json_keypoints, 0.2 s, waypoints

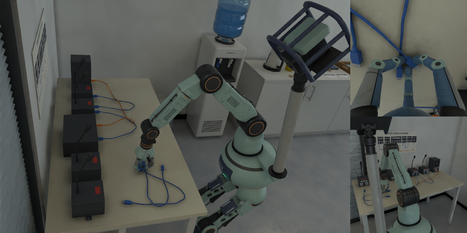R 497 -36 768, 6 -7 -100, 89 -44 8, 20, tips 0 -18 146, 17 10 146, -14 8 146. Base. Camera 833 1036 1821, -34 -77 -54, -94 31 14
{"arm": {"points": [489.9, -28.3, 887.6, 479.2, -27.6, 766.4, 514.7, -45.2, 769.7], "thumb": [0.0, -18.2, 145.9], "index": [16.9, 9.7, 146.3], "middle": [-14.0, 7.8, 146.4]}, "base": [0.0, 0.0, 0.000]}

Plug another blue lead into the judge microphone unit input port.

{"arm": {"points": [490.1, -28.4, 884.3, 488.7, -32.3, 763.9, 506.5, -41.2, 765.7], "thumb": [0.0, -2.2, 138.9], "index": [-4.1, -2.3, 135.3], "middle": [3.0, -1.8, 135.9]}, "base": [0.3, 0.0, 0.000]}
